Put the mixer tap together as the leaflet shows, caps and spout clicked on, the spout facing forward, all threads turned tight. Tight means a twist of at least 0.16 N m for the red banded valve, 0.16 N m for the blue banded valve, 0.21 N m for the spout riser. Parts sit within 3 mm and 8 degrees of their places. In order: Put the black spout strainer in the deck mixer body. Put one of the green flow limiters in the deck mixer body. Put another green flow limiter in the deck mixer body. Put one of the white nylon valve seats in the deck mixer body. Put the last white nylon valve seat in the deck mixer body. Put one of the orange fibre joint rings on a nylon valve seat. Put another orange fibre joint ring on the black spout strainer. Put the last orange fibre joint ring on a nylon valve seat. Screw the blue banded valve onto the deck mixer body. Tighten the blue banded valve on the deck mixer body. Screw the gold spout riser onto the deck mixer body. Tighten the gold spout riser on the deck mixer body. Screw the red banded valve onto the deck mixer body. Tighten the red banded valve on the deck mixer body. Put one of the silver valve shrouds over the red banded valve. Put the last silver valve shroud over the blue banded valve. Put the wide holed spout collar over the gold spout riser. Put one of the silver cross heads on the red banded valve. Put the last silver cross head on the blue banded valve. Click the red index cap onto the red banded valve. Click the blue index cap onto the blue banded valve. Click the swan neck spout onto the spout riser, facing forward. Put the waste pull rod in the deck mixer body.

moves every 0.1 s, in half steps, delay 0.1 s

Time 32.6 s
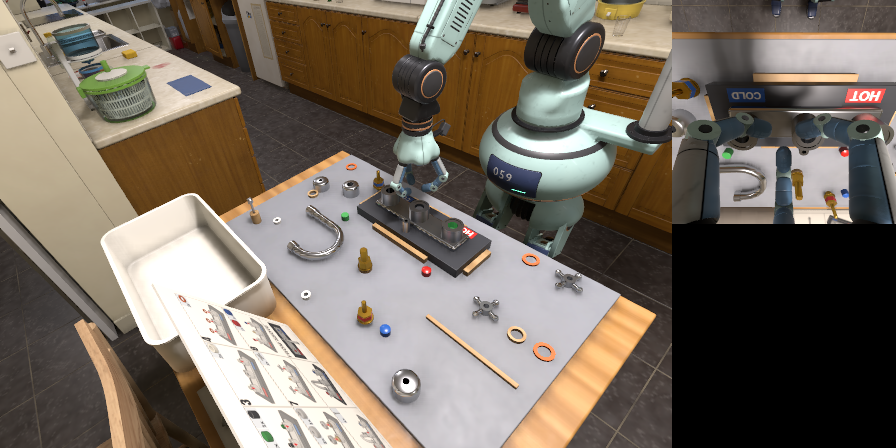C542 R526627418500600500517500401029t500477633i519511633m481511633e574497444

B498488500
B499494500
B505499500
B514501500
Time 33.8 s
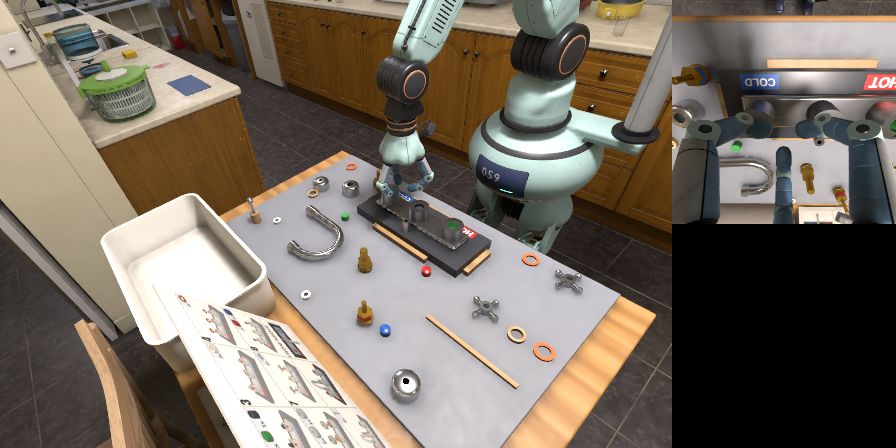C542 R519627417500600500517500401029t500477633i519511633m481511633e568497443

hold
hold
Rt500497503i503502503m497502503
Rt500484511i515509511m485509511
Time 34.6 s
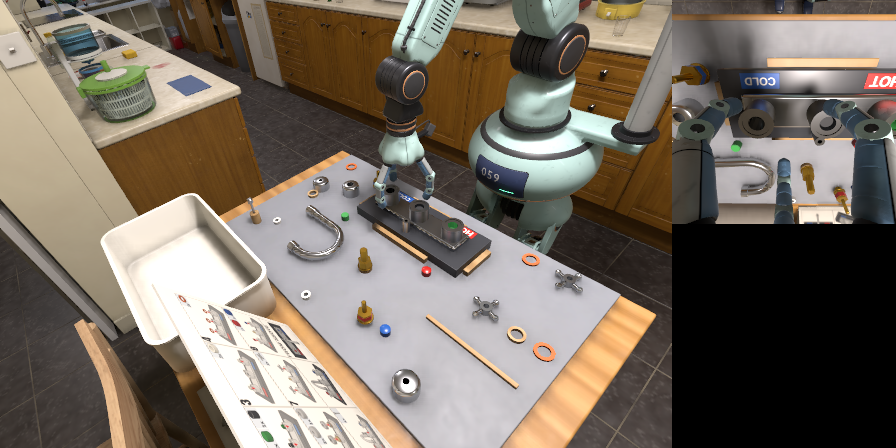C542 R519627417500600500517500401126t500427649i560535649m440535649e568497443

Rm489506497
Rt500496499i505503499
hold
Rt500501500i499500500m501500500
R496496500500498500500t500514500i489494500m511494500
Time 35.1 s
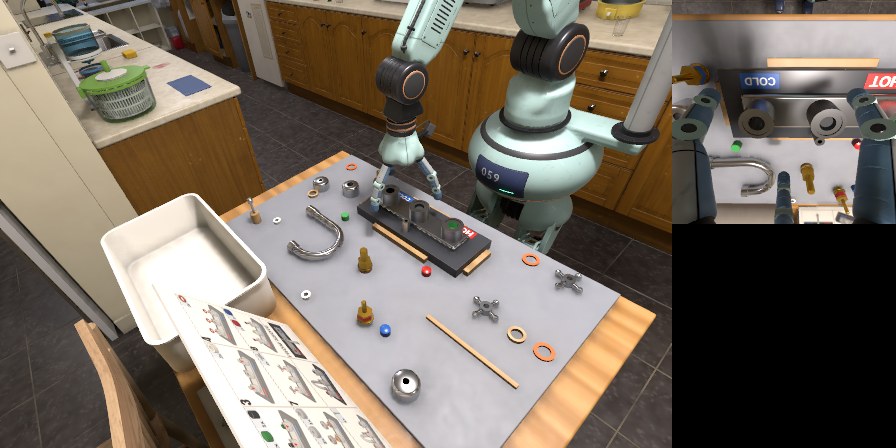C542 R519627417500600500517500401142t500418646i571541647m429541647e568497443

R492492500500496500500t500513500
R488492502500492500500t500510500i491494500m509495500
R486492502500488500500t500506500i491494500m509495500
R482494502500484500500t500505500i490494500m510495500
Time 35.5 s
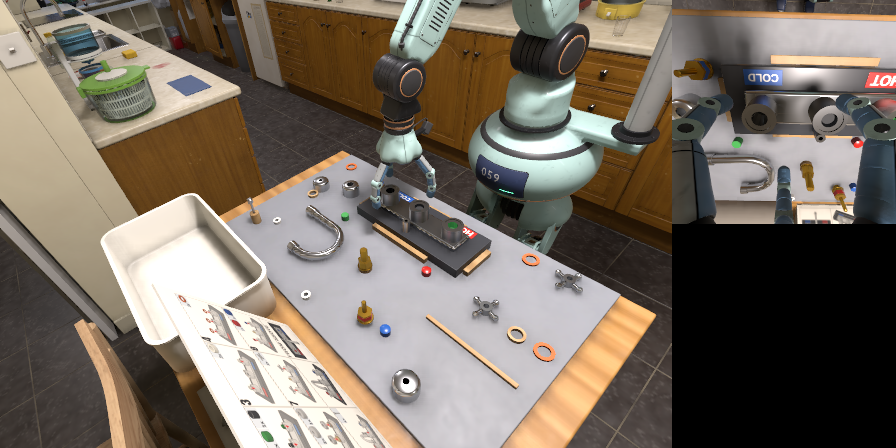C542 R517625417500600500521500402120t500432647i559534647m441534647e568497444

R478494502500482500500t500505500i490495500m509495500
R476494504500480500500t500506500i490495500m509495500
R474494504500478500500t500507500i490494500m509494500
R472496504500476500500t500508500i490494500m510494500
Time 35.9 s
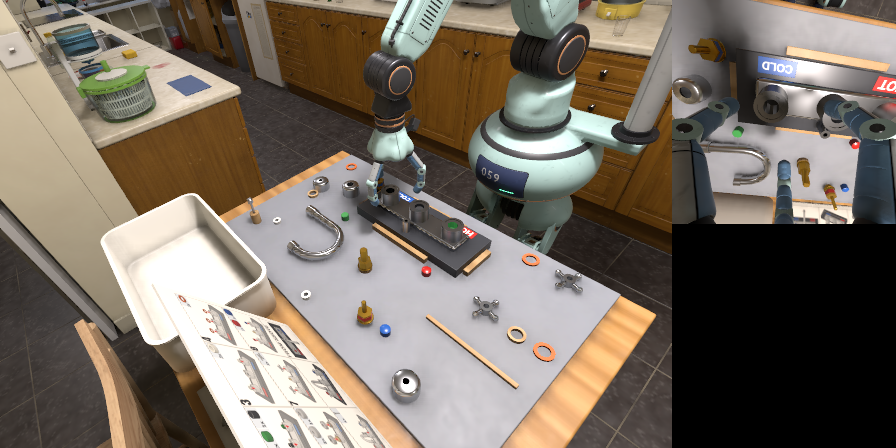C542 R512624418500600500535500406097t500439647i547527647m453528647e565498444

R470498501500476500500t500508500i490494500m510494500
R472498502500476500500t500509500i490494500m510494500
R470496503500476500500t500508500i489494500m511494500
R470496503500476502500t500511500i489494500m511494500
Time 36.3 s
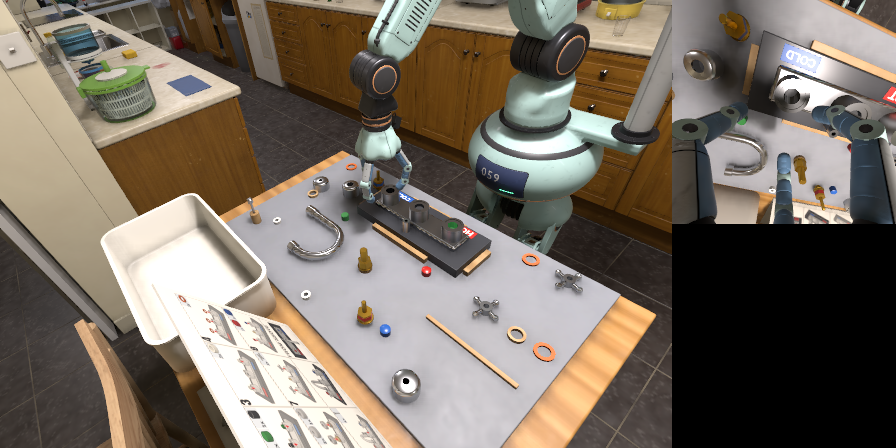C542 R506623418500600500552500415071t500450647i535520647m465520647e562500444

R472498504500476502500t500512500i489494500m511493500
R470498503500476500500t500512500i495497500m507496500
R470500503500476500500t500513499i495497499m506497499
R472502502500476500500t500513499m504498499
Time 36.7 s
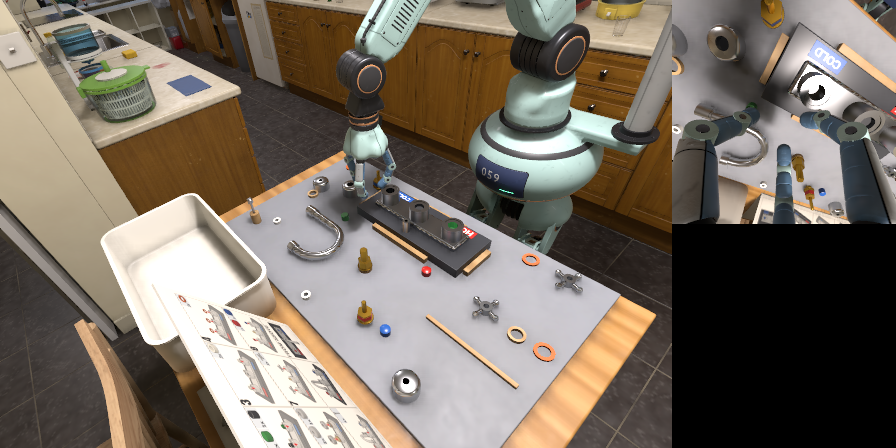C542 R499622419500600500567500426045t500465647i524514647m476514647e559502444

R472504502500476500500t500502499i495497498m505497498
R472506504500476502500t500503498i491494497m509495497
R472510504500476502500t500501500i500499500m501500500
R474514504500476500500t500505499i498499499m502499499
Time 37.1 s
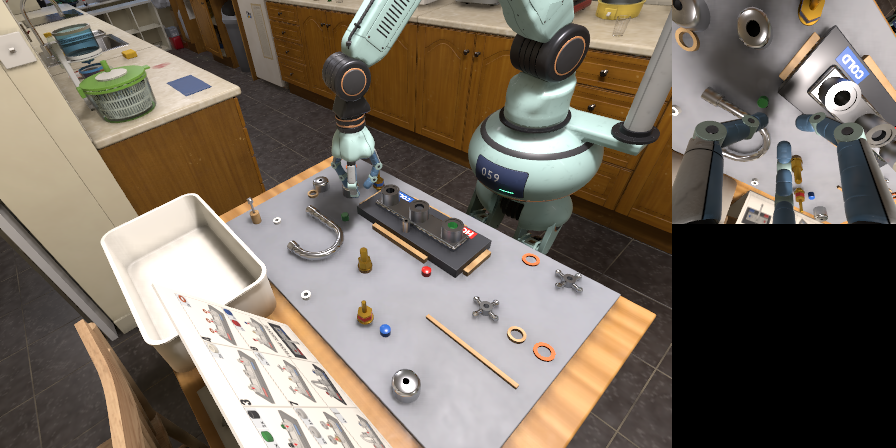C542 R493624420500600500580500440029t500472645i517510645m483510645e554505444

R476518502500476500500t500507499i495498498m505497498
R478518502500476500500t500498501i501501501m498501501
R482520502500476500500t500500501i499499500m501499500
R486522502500478502500i505503502m494503502
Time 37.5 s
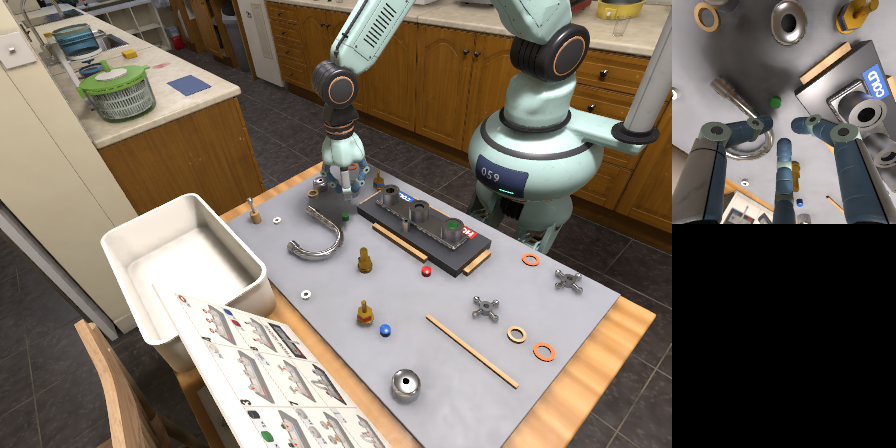C542 R488627420501600500590499456025t500475646i516510645m484510645e550509443

R490524502500480502500t500501501i504502502
R492522502500480500500
R494522500500482500500m498501501
R496520500500484500500
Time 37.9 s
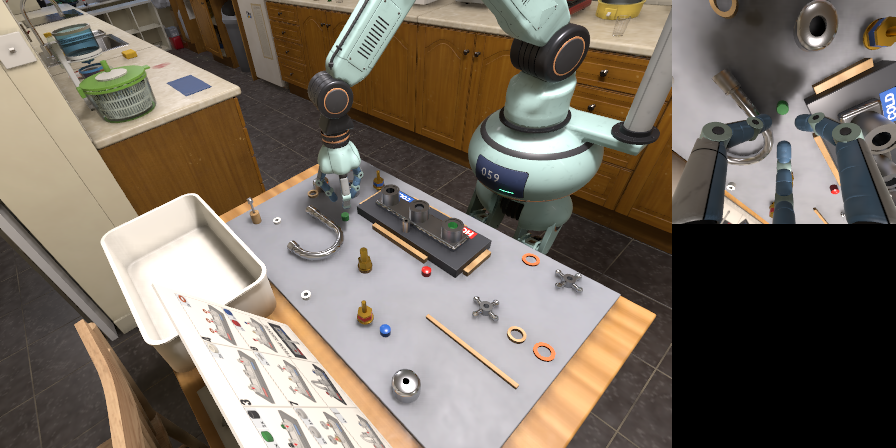C542 R486633421501600500596499471031t500476647i520512647m480512646e547513442

R498518500500484500500
R498516500500486502500
R498514500500488502500
R500512500500492500500
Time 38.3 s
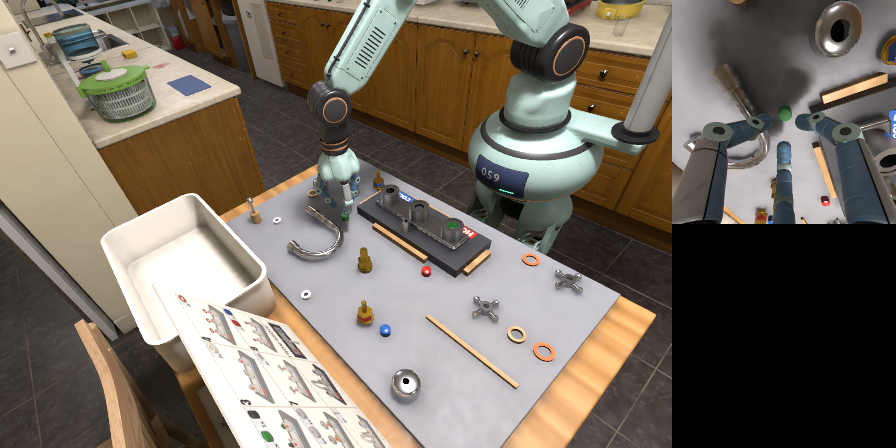C542 R485636421500600500598500482032t500476647i520512647m479512647e545515442

R500512500500496500500
R500508500
hold
hold
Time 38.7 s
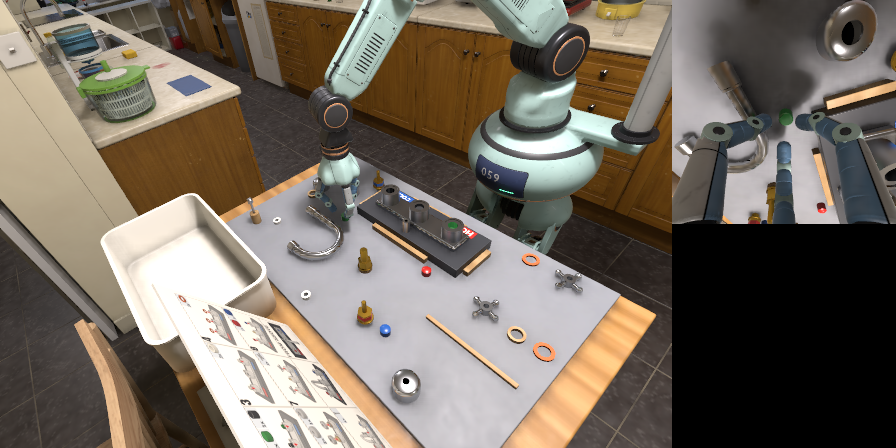C542 R485638421500600500599500485032t500476647i520512647m479512647e544515441

R502514504
R502526508500502500500
R500526506
R500520502
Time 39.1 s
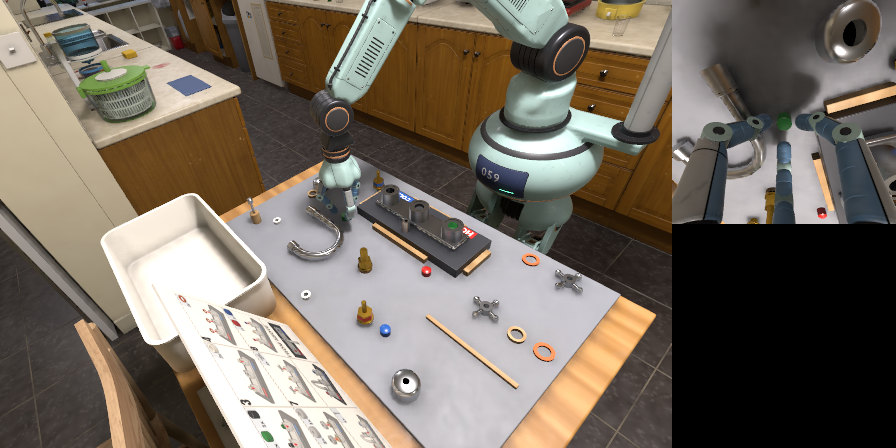C542 R485642422500600500599500484032t500476647i520512647m479512647e542517441

hold
hold
R500500500
hold
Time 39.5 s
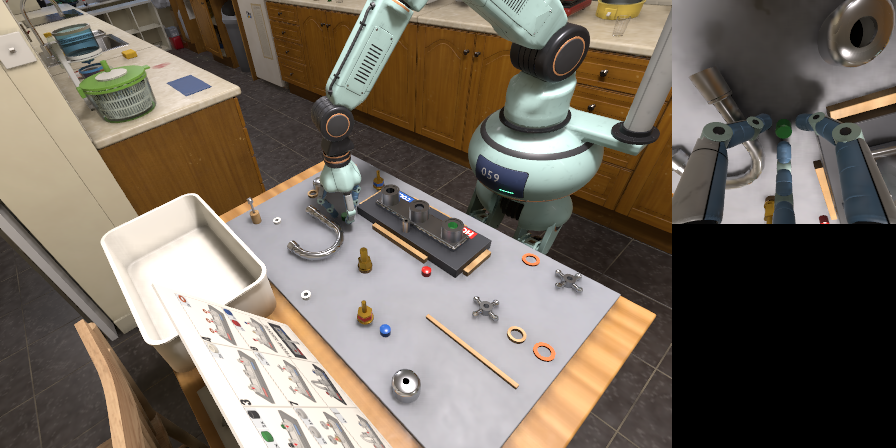C542 R485644422500600500599500484032t500476647i520512647m479512647e542518441

Rt500506500i495497500m504497500
hold
Rt500506500i495497500m505497500
Rt500506500i495497500m505498500
Rt500506500i495497500m505498500
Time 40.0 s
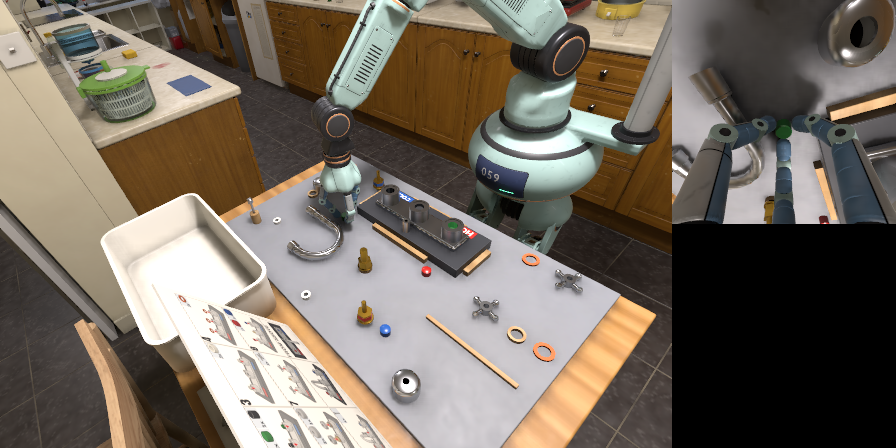C542 R485644422500600500599500484020t500482647i516509647m483509647e542518441

Rt500506500i495497500m505497500
Rt500503498i496498498m504498498
Rt500506496i492495495m508495495
Rt500509495i488493493m512493493
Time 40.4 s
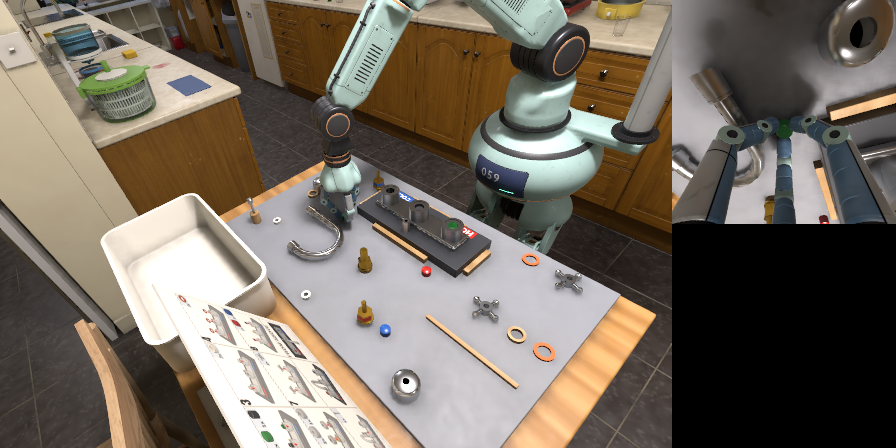C542 R485644422500600500599500484016t500485647i514508648m485509647e542518441

Ri488493493
R500498500i488494493
R500488500500504500500
R502474500500512500500
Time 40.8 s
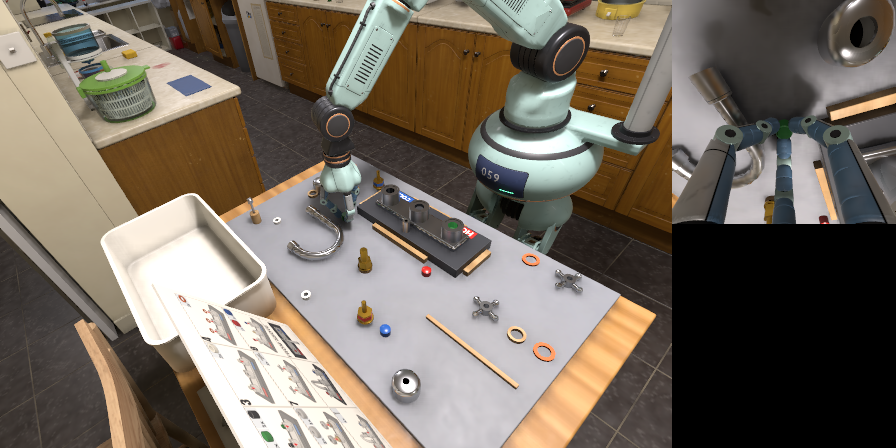C542 R485644422500600500599500483014t500486647i513507647m486508647e542518441

R508462500500528500500
R518454502500544500500
R530452503500554498500
R540454503500560498500
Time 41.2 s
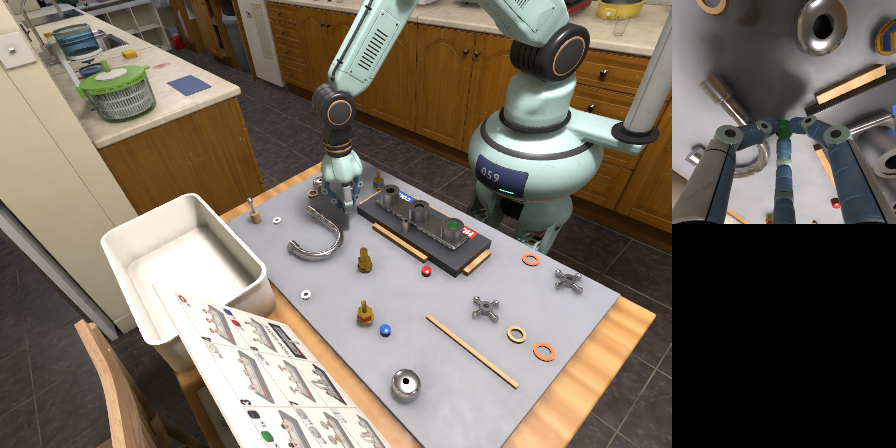C542 R488635422500600500591500459014t500486647i513507647m486508647e548511443

R548460503500562500500
R554466505500560498500
R558472505500562498500
R558476505500562498500
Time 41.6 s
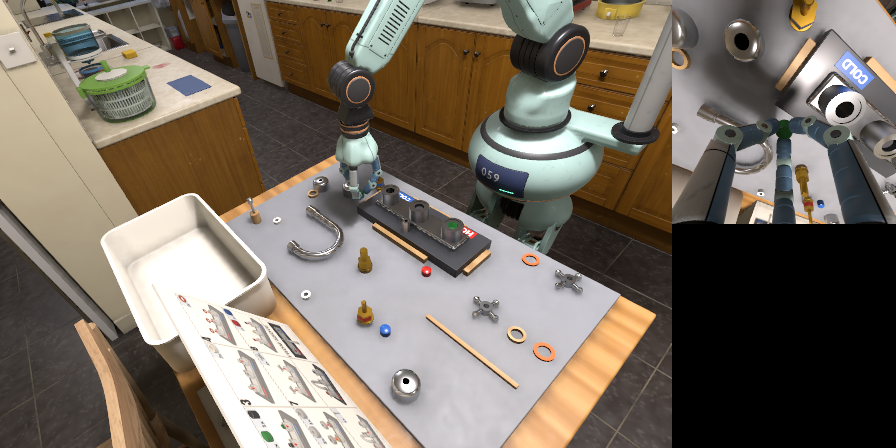C542 R499626423500600500562500422014t500486647i513507647m486508647e559502445

R556480503500556498500
R552484503500552498500
R542492503500540498500
R530500503500526498500
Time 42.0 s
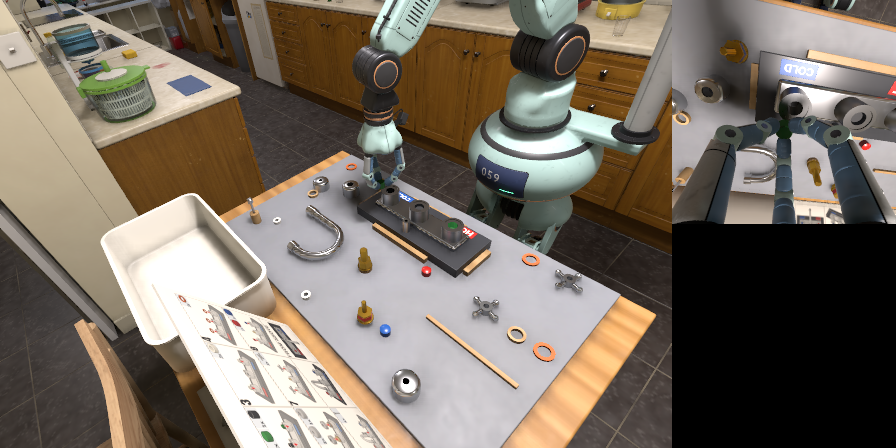C542 R511622423500600500525500403014t500486647i513507647m486508647e567496447

R516502502500512500500
R504502500500504500500
hold
hold
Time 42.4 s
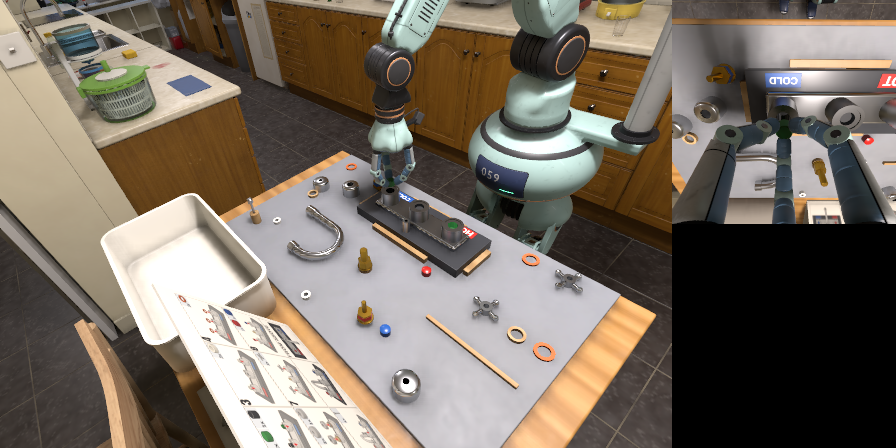C542 R514623424500600500517500401014t500486647i513507647m486508647e568496447

hold
R500504502
R500508504
R500510502
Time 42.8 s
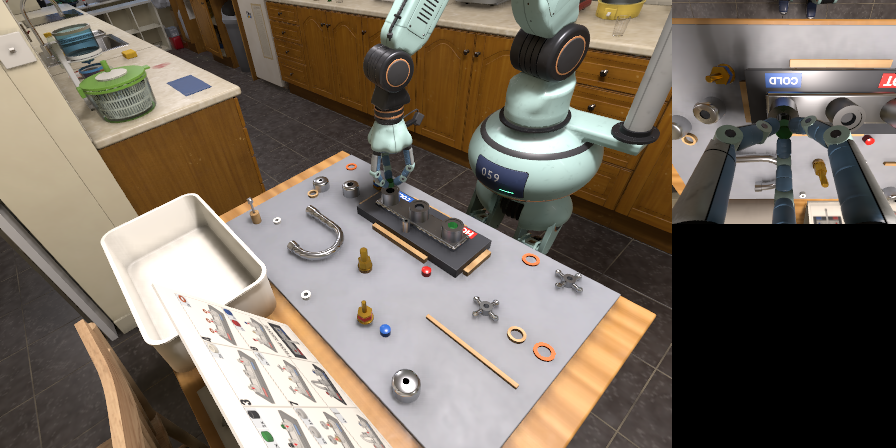C542 R514624424500600500517500401014t500486647i513507647m486508647e567496447

R500510500
R500510500
R500510500
R500508500
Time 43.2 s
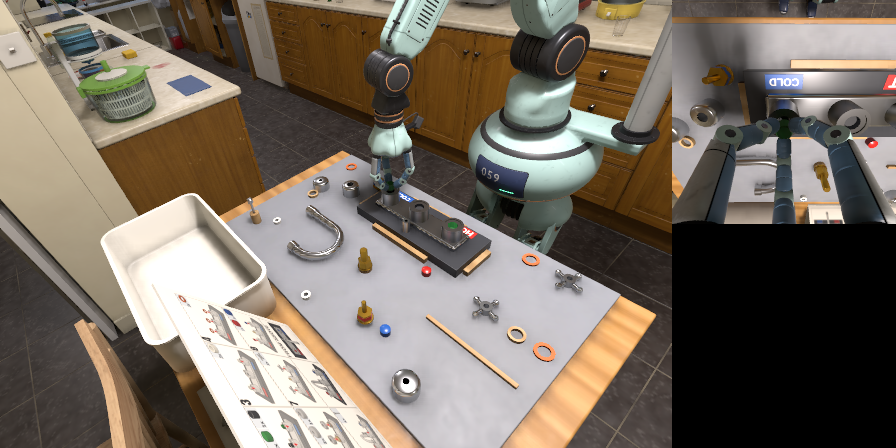C542 R514626424500600500517500401014t500486647i513507647m486508647e566497446

R500506500
R500506500
R500506500
hold
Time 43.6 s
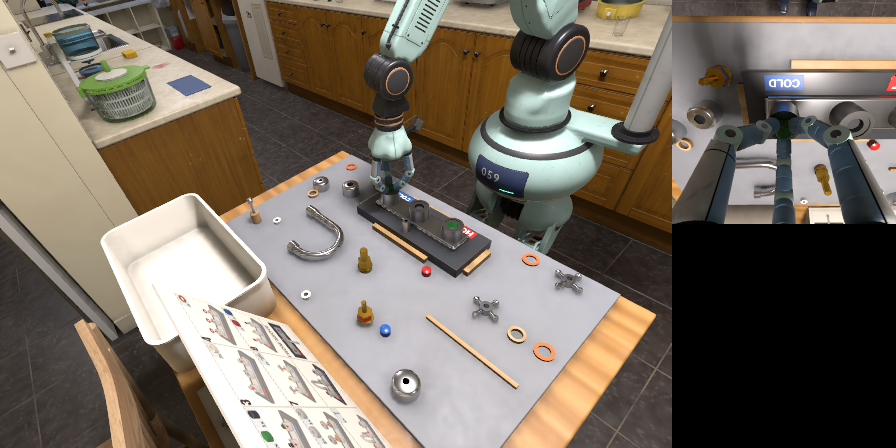C542 R514627424500600500517500401014t500486647i513507647m486508647e565498446

hold
Ri489494495
hold
Rt500506497i492496496m509495496
Rt500502499i497498498m503498498
